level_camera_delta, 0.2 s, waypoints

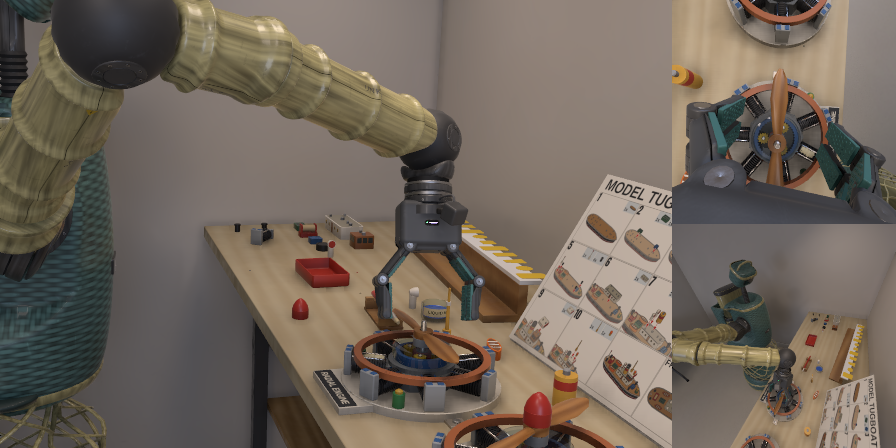R 133 347 1048, 2 94 -34, -100 -1 -7, 99. Camera 457, 1 21 98, 100 -4 0

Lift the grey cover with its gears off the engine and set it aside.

R500507501500501499500
